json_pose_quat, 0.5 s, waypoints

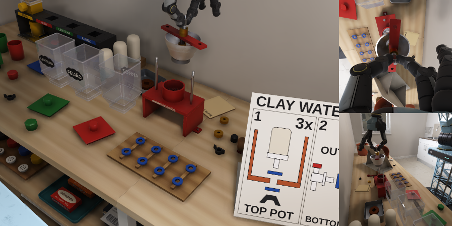R 785 120 346, 8 -1 -100, 99 -13 8, 2, tips 0 -16 175, 30 98 175, 0 10 178, -30 94 176. Camera 22 -457 728, 62 51 -59, 64 -76 2
{"arm": {"position": [0.785, 0.120, 0.346], "rotation": [0.032, 0.751, 0.659, 0.025], "gripper": 0.002, "thumb": [0.000, -0.016, 0.175], "index": [0.030, 0.098, 0.175], "middle": [0.000, 0.010, 0.178], "ring": [-0.030, 0.094, 0.176]}}

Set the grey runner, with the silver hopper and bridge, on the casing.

{"arm": {"position": [0.768, 0.137, 0.299], "rotation": [0.028, 0.687, 0.726, 0.027], "gripper": 0.000, "thumb": [0.000, 0.009, 0.162], "index": [0.030, 0.099, 0.175], "middle": [0.000, -0.031, 0.151]}}
